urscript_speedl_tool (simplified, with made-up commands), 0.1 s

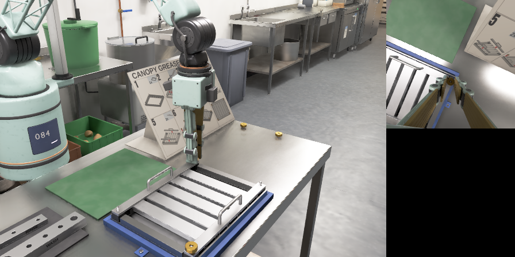R 2 484 908, 0 100 0, 36 0 93, 24. Base. Camera 1422, 0 41 91, 100 0 0

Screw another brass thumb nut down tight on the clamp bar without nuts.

speedl(in_tool([0.000, 0.000, 0.000, 0.00, 0.00, -0.81]), a=5)
rq_move(199)
set_base([0.000, 0.000, 0.00])
